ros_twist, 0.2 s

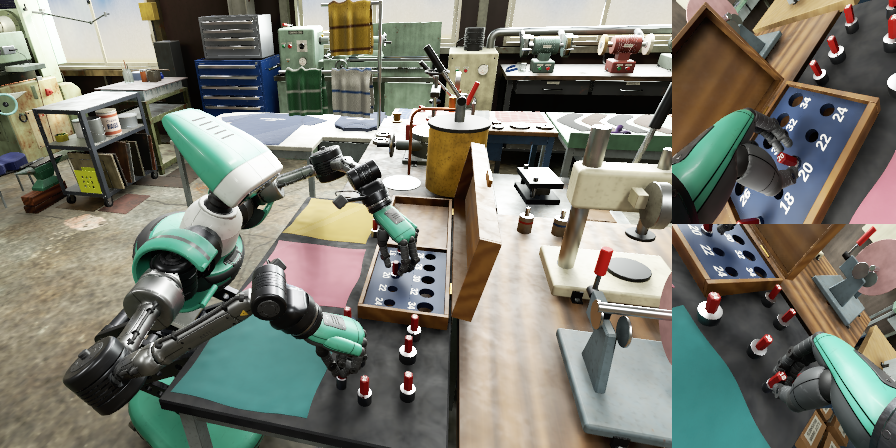R 549 -420 47, 0 0 -100, 92 39 0, 1, tips 14 37 124, 24 59 126, 6 47 123, -10 43 56, -22 41 51. L 626 -111 55, 2 -2 -100, -82 57 -2, 26, tips 15 -26 124, 23 -67 125, 6 -68 125, -10 -41 63, -21 -39 57. Base. Camera 643 -932 606, -16 87 -47, 99 16 -3

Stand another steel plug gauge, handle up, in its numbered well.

right_twist: {linear: {x: 0.000, y: 0.000, z: 0.000}, angular: {x: 0.00, y: 0.00, z: 0.00}}
right_gripper: {position: 0.000}
right_thumb: {thumb_x: 0.000, thumb_y: 0.000, thumb_z: 0.000}
right_index: {index_x: 0.000, index_y: 0.000, index_z: 0.000}
right_middle: {middle_x: 0.000, middle_y: 0.000, middle_z: 0.000}
right_ring: {ring_x: 0.000, ring_y: 0.000, ring_z: 0.000}
right_little: {little_x: 0.000, little_y: 0.000, little_z: 0.000}
left_twist: {linear: {x: 0.002, y: 0.004, z: 0.012}, angular: {x: 0.00, y: 0.00, z: 0.00}}
left_gripper: {position: 0.034}
left_thumb: {thumb_x: 0.001, thumb_y: 0.031, thumb_z: 0.000}
left_index: {index_x: 0.000, index_y: -0.029, index_z: 0.000}
left_middle: {middle_x: 0.000, middle_y: -0.029, middle_z: 0.000}
left_ring: {ring_x: 0.000, ring_y: 0.000, ring_z: 0.000}
left_little: {little_x: 0.002, little_y: 0.004, little_z: 0.005}
cmd_vel: {linear: {x: 0.000, y: 0.000}, angular: {z: 0.00}}
